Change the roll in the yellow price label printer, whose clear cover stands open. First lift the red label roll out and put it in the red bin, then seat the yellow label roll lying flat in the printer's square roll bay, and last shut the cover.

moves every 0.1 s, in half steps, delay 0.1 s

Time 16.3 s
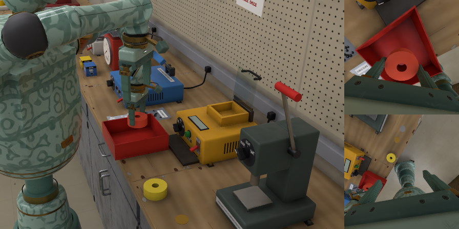C527 R477612499500600501462501408110e426559448 L469690604500600500463500407079e447604664

L500502500
L500522498
L502544496498500500500
L502562496
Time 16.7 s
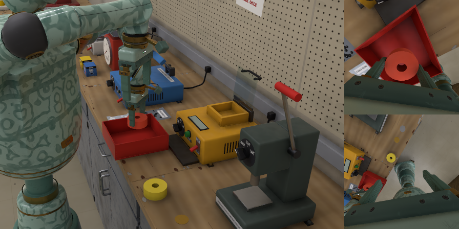C527 R477612499500600501462501408110e426559448 L469693604500600500463500407079e449606663

L500570498
L498560500
L498544500
L498530500
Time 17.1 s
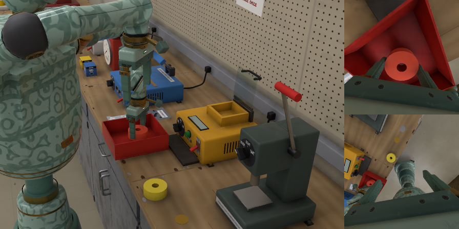C527 R477612499500600501462501408110e426559448 L469706603500600500463500407079e452611661

L498520498
L500510500
hold
hold
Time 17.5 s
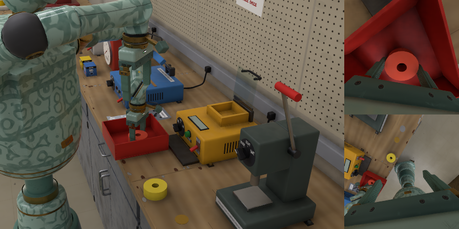C527 R477612499500600501462501408110e426559448 L469711603500600500463500407079e454614660

hold
L498500500
L498504500
L498508500
L500498500
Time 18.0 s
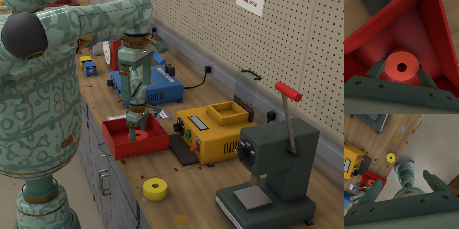C527 R477612499500600501462501408110e426559448 L469711603501600500462500407079e454614660

hold
hold
hold
hold
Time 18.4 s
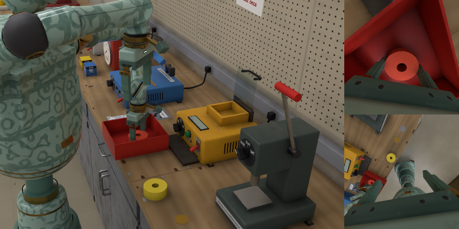C527 R477612499500600501462501408110e426560448 L469711603500600500463500407079e454614660

hold
L498500500500500500515
hold
hold
